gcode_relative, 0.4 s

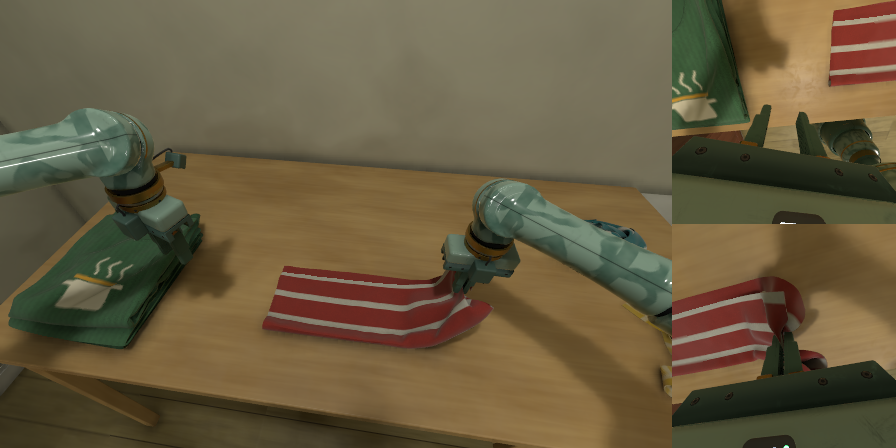R 486 -186 915, 0 1 -100, -1 -100 -1, 3. L 421 335 1012, 0 0 -100, -33 -94 0, 36. Base. Head 8 45. Camera 136 11 1408, 70 10 -71, 14 -99 0

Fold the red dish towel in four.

T1 G91 G1 X0.1 Y15.2 Z16.5 A-0.2 B-0.1 C0.0 S0.0
